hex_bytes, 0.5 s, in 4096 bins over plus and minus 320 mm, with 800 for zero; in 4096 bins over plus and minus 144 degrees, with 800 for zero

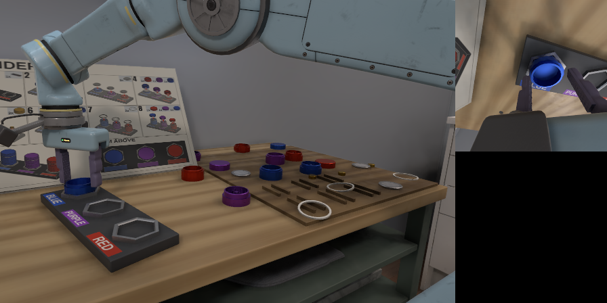R -280 161 503, 0 100 0, 96 0 -27, 54. Base. Camera 206, 1 21 98, 100 -2 0

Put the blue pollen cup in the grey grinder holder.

81D80C7218057FD7FC2F6800800800
